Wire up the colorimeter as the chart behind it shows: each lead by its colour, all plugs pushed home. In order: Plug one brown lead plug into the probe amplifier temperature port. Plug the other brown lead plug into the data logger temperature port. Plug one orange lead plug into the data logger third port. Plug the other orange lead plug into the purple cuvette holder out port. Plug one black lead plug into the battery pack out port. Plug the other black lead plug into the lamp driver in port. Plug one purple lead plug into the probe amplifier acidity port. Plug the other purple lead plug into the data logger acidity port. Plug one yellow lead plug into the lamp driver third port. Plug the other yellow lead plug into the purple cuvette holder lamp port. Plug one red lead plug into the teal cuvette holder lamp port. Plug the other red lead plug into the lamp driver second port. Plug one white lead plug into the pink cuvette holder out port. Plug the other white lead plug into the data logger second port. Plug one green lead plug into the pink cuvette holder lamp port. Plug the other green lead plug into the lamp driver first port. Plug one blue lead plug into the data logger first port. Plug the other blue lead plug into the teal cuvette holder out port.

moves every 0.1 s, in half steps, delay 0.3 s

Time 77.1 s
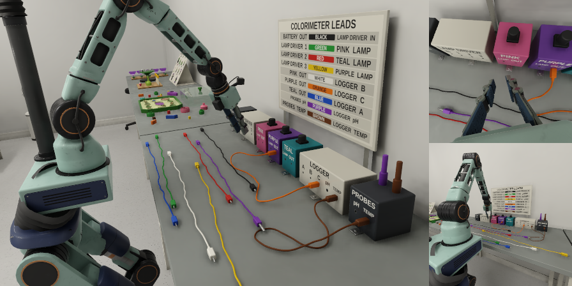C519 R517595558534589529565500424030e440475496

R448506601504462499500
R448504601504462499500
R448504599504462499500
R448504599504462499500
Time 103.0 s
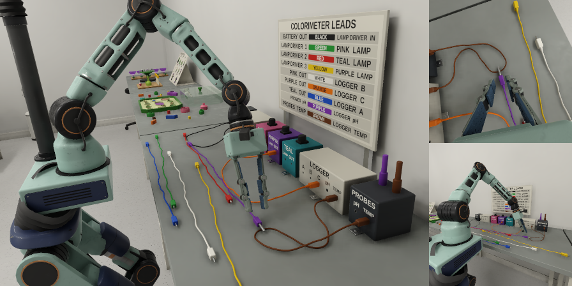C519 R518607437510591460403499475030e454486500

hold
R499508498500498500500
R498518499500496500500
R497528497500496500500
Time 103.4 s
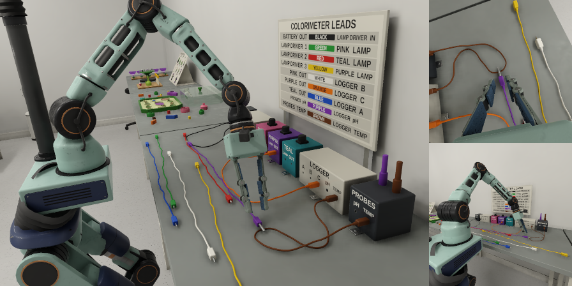C519 R518607436510591460403500475030e455486500

R499534498500496500500
R500530500
R500522500
hold
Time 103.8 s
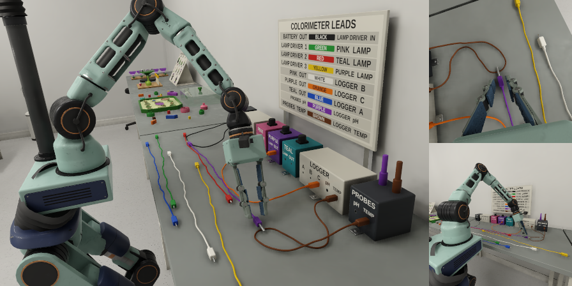C519 R518612436511591460404500473030e456487500

R500506500500500500490
R500506500500500500490
R500506500500500500490
R502506499500500500476
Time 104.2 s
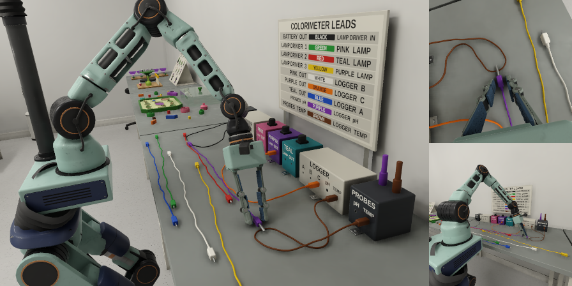C519 R518615436511591460404500472030e459490500

hold
hold
R500504500
hold
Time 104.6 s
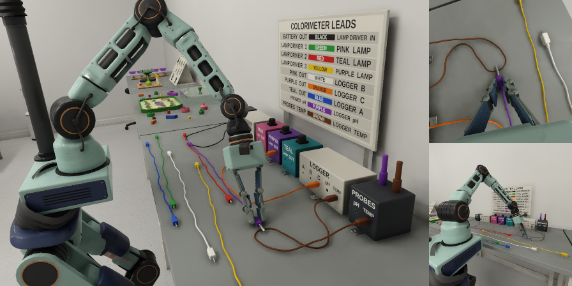C519 R518615436511591460404500472014e459490500

hold
hold
R500494500
R500482500
R502462499500498500500
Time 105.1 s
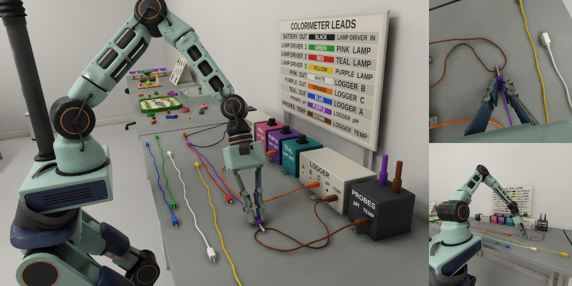C519 R518615436511591460404500472013e459490500

R503450497500494500500
R511450495500488500500
R519458492500480500500
R526474490500472500500
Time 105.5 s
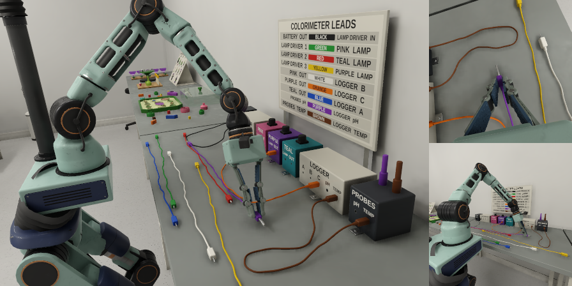C519 R518610436512591460404500471013e456487499

R530486489500466500500
R534492488499462498500
R534494488499462498500
R533496486500462500500
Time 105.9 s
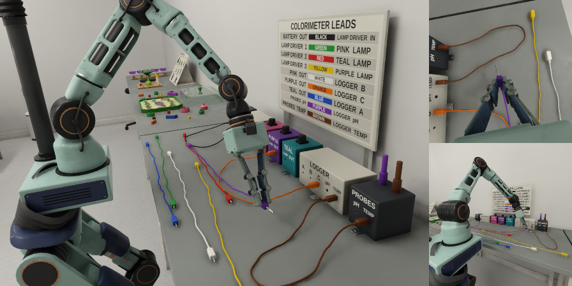C519 R522602434519591463411500455013e452482494

R532496488500462500500
R532494488499462498500
R532494488499462498500
R533494486500462500500
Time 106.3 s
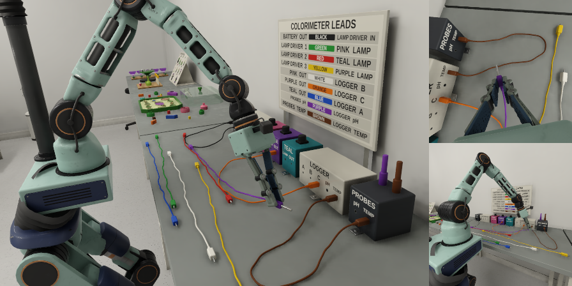C519 R530601431529591469428500431013e451479484

R533494486502462499500
R532494488502462499500
R532496488500460500500
R532496488500462500500
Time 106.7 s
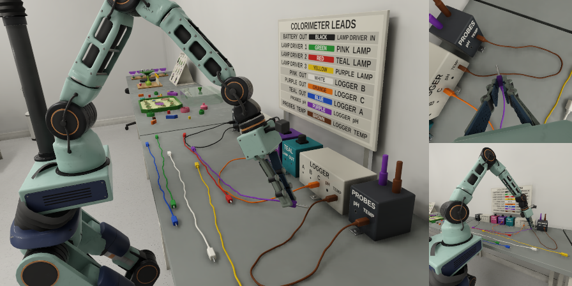C519 R537600429537591479450500413013e451477470

R533496486502462499500
R532496488502462499500
R532496488499462498500
R531502491500464500500
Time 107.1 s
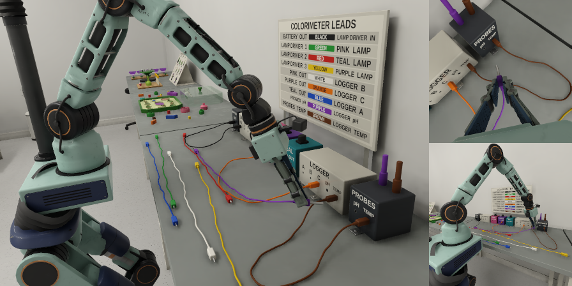C519 R545599426541591491477500403013e451479455

R531508491500466500500
R531516491502470499500
R527522492501474498500
R524526495499480498500
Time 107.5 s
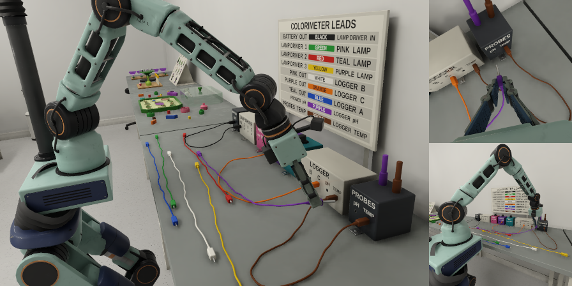C519 R552598424542591503505501400013e451484442

R520526496500484500500
R514520498500490500500
R508512500500494500500
R504504501
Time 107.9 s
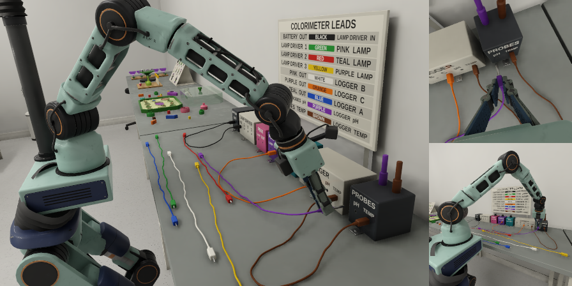C519 R557602423542590511522501402013e455492433

hold
hold
hold
R503500497
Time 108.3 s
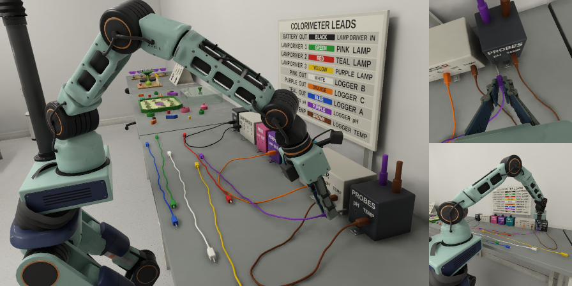C519 R559605423541590513527501404013e457496430

R507502496
R513504494
R515504494
R516500497
R513500502
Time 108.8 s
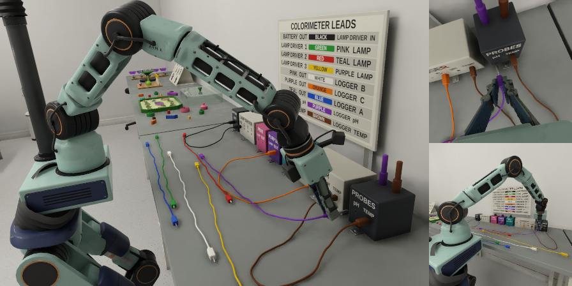C519 R560606422541590513527501404013e458497430

R513500502
R513500502
R513500502
R511500503
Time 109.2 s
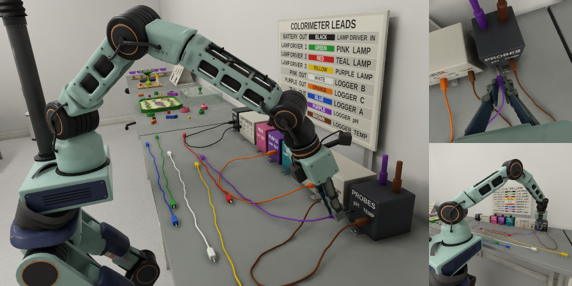C519 R563606421541590513527501404013e460499430

hold
hold
hold
hold
